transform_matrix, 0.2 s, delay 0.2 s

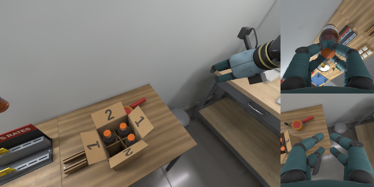R 460 -264 479, 55 15 -82, 26 -97 0, 12, tips 19 -14 131, 19 14 131, -19 14 131, -19 -14 131. L 450 637 461, 14 13 -98, -42 -89 -18, 0, tips 20 3 127, 19 -2 128, -19 -9 130, -19 13 130. Base. Head 0 48. Camera 133 2 749, 67 0 -74, 0 -100 0
right matrix: 0.792 0.257 0.553 0.460 0.211 -0.966 0.147 -0.264 0.573 0.000 -0.820 0.479; gripper: 0.012; thumb: 0.019 -0.014 0.131; index: 0.019 0.014 0.131; middle: -0.019 0.014 0.131; ring: -0.019 -0.014 0.131
left matrix: 0.898 -0.418 0.136 0.450 -0.435 -0.891 0.132 0.637 0.066 -0.177 -0.982 0.461; gripper: 0.000; thumb: 0.020 0.003 0.127; index: 0.019 -0.002 0.128; middle: -0.019 -0.009 0.130; ring: -0.019 0.013 0.130
base: 0.000 0.000 0.000
head: -0.001 0.837

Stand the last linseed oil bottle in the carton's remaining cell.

right matrix: 0.792 0.257 0.554 0.460 0.210 -0.966 0.148 -0.264 0.574 0.000 -0.819 0.479; thumb: 0.019 -0.015 0.131; index: 0.019 0.014 0.132; middle: -0.019 0.015 0.132; ring: -0.019 -0.015 0.132
left matrix: 0.921 -0.370 0.126 0.424 -0.385 -0.913 0.133 0.521 0.065 -0.171 -0.983 0.476; thumb: 0.018 -0.008 0.121; index: 0.019 0.019 0.114; middle: -0.019 0.016 0.114; ring: -0.019 -0.016 0.113
